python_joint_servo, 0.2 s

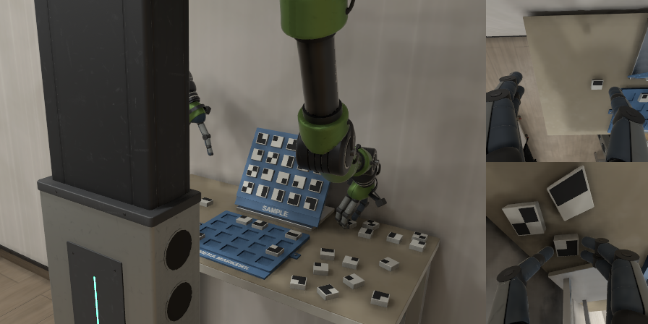R joints -4 20 57 -3 -34 -152, 652 -145 23, 8 26 -96, -96 27 0, 41, tips 0 -29 145, 12 30 146, -12 28 146. L joints 25 36 54 36 -111 65, 614 400 158, -1 0 -100, -13 -99 0, 126, tips 0 75 145, 12 -74 147, -12 -74 147. Torso joints 775. Base. Camera -629 -540 632, 81 49 -32, 52 -85 3
right.servo_j([-0.074, 0.341, 0.992, -0.044, -0.585, -2.660])
right.gripper.move(0.041)
right.move_thumb(0.000, -0.029, 0.145)
right.move_index(0.012, 0.030, 0.146)
right.move_middle(-0.012, 0.028, 0.146)
left.servo_j([0.432, 0.634, 0.946, 0.621, -1.930, 1.132])
left.gripper.move(0.126)
left.move_thumb(0.000, 0.075, 0.145)
left.move_index(0.012, -0.074, 0.147)
left.move_middle(-0.012, -0.074, 0.147)
torso.move(0.775)
base.move(0.000, 0.000, 0.000)

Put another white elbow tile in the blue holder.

right.servo_j([-0.099, 0.340, 1.039, -0.133, -0.658, -2.609])
right.gripper.move(0.042)
right.move_thumb(0.000, -0.030, 0.145)
right.move_index(0.012, 0.029, 0.146)
right.move_middle(-0.012, 0.029, 0.146)
